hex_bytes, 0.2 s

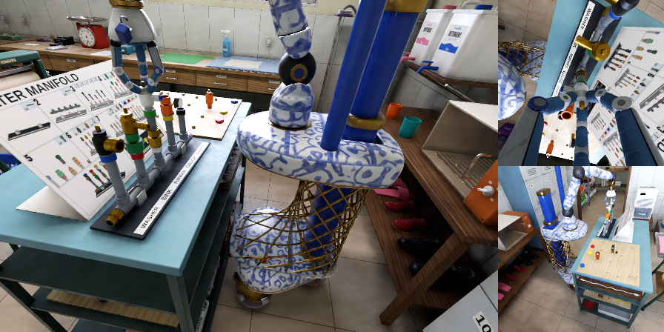R -233 168 537, 0 100 0, -96 0 28, 16, tips 0 -15 146, 15 8 146, -12 9 146. Base. Camera 1235, 3 58 82, 100 -6 0

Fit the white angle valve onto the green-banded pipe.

8008007CC800800800FE5800800800800800800800800800800800800
